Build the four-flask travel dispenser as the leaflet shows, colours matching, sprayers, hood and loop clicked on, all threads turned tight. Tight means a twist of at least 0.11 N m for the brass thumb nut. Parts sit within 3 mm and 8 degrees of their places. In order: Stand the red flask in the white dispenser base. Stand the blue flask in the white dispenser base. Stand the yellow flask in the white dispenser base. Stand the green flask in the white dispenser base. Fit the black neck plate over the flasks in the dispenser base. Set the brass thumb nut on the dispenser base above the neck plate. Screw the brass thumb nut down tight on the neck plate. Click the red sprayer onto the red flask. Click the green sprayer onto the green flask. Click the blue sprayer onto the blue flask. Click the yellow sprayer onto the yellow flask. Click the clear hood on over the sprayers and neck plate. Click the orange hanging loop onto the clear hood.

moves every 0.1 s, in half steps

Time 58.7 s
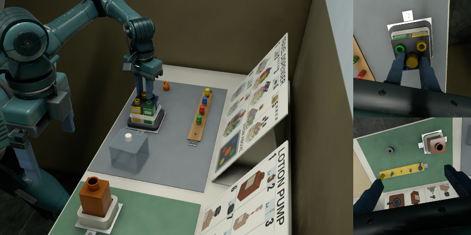C538 R447608363501600500524500597110e385570323 L477660480500600500413500550027e438610545

L500500500500388500500
L500500500499388498500
L500500500500388500500
L500500500500390500500e499492498
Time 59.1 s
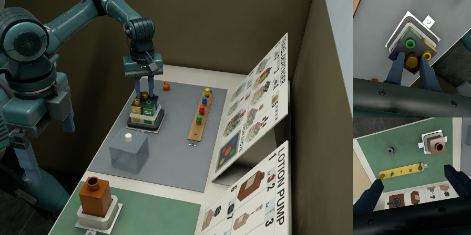C538 R447608363501600500524500597110e385570323 L477660480500600500404500471027e438609545

L500500500500390500500
L500500500499388498500
L500500500500388500500e495494504
L500500500500388500500
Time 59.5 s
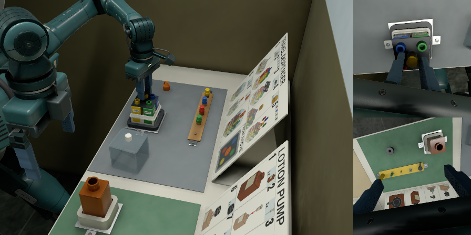C538 R447608363501600500524500597110e385570323 L477660481500600500456500410027e437608545

L500500500500388500500
L500502500500388500500e497492500
L500500500500388500500
L500498500500388500500
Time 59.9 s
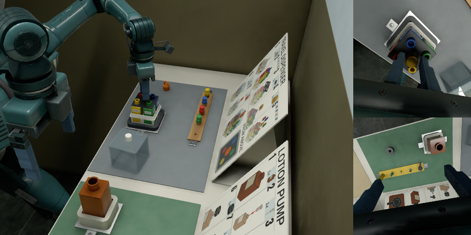C538 R447608363501600500524500597110e385570323 L477660480500600500536500407027e437606544

L500500500500388500500e497492500
L500500500500388500500
L500500500500388500500
L500500500500388500500e497492500
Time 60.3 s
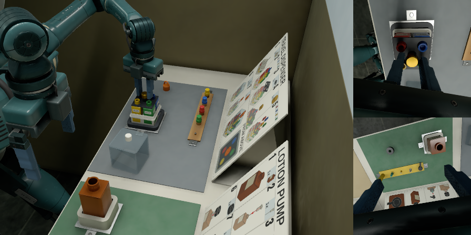C538 R447608363501600500524500597110e385570324 L477660480500600500593500462027e437605544

L500500500500388500500
L500500500500396500500
L498500501500434500500
L500500500500474500500
